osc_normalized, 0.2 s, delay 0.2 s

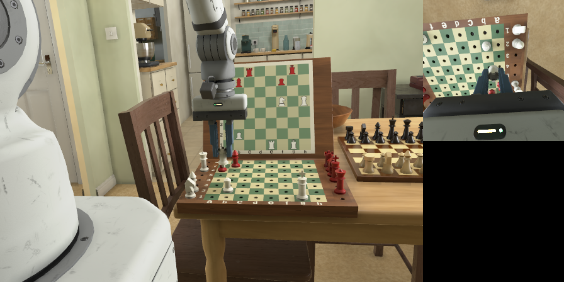R 582 -106 849, 0 0 -100, 0 100 0, 19. Base. Camera -126 -217 1075, 95 18 -27, 17 -98 -7

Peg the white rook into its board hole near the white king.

[-0.159, -0.215, -0.058, 0.000, 0.000, 0.000, 1.00, 0.000, 0.000, 0.000]
